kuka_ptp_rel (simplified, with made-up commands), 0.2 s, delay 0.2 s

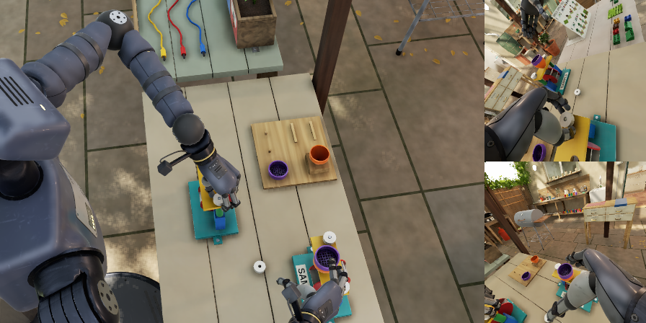R joints 16 80 -28 116 -84 27 -140, 500 -262 303, 7 76 -64, 100 -9 0, 96, tips 15 -12 123, 21 106 124, 4 106 125, -13 107 122, -28 104 102. L joints 74 42 -99 119 57 -44 22, 422 34 175, -1 0 -100, -43 90 1, 32, tips 15 -23 125, 24 -71 125, 6 -71 125, -10 -40 66, -21 -39 60. Torso joints 790. Base. Camera 189 -553 1403, 23 46 -86, 91 -41 2

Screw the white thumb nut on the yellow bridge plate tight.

R: PTP_REL {A1 0.12, A2 -0.04, A3 -0.06, A4 0.14, A5 -0.43, A6 0.06, A7 0.43}
L: PTP_REL {A1 -4.48, A2 -4.57, A3 2.86, A4 1.96, A5 -9.70, A6 -16.42, A7 18.60}
L: GRIP(22.1)
L: SET_thumb({thumb_x -0.2, thumb_y -1.2, thumb_z -0.8})
L: SET_index({index_x -0.9, index_y 2.3, index_z 0.1})
L: SET_middle({middle_x 0.0, middle_y -0.8, middle_z 0.2})
